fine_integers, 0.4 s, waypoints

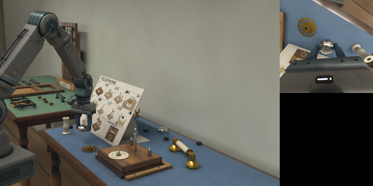R 536 36 76, -1 0 -100, -25 97 0, 52. Base. Camera -472 -1145 606, 75 62 -23, 64 -77 2
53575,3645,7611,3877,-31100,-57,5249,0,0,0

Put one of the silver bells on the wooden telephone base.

55902,-10218,11618,3875,-31095,-17,4249,-2,0,0
